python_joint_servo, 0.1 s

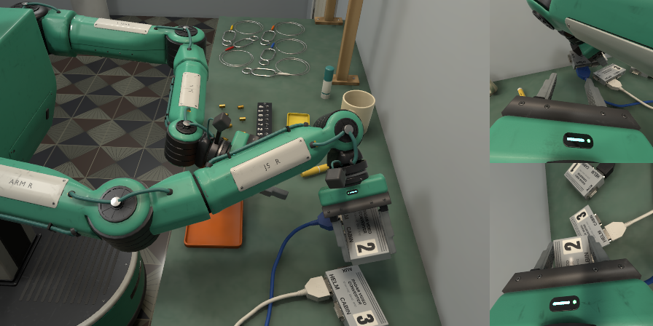R joints 86 14 -68 43 27 -99 115, 864 -315 96, 30 -63 -72, -93 -2 -37, 65. L joints 86 0 -90 86 7 -73 71, 724 -179 125, 96 -22 -20, -26 -93 -26, 57. Torso joints 380. Camera 669 -753 696, -3 73 -68, 100 5 1
right.servo_j([1.508, 0.245, -1.188, 0.753, 0.472, -1.721, 2.002])
right.gripper.move(0.065)
left.servo_j([1.500, 0.009, -1.567, 1.495, 0.128, -1.270, 1.241])
left.gripper.move(0.057)
torso.move(0.380)

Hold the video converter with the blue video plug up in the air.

right.servo_j([1.505, 0.274, -1.148, 0.770, 0.467, -1.768, 2.127])
right.gripper.move(0.055)
left.servo_j([1.502, -0.060, -1.579, 1.400, 0.122, -1.236, 1.248])
